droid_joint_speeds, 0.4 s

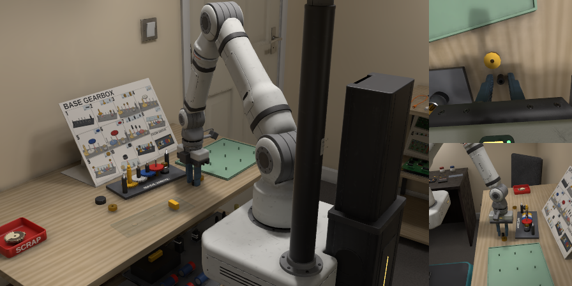R joints 23 42 114 0 24 76, 505 -187 776, 0 0 -100, -99 15 0, 27. Torso joints 480. Base. Camera -466 941 1511, 57 -73 -37, -79 -61 0

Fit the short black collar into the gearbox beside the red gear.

[0.00, 0.00, 0.00, 0.00, 0.00, 0.00, 1.00, 0.000, 0.000, 0.000, 0.000]
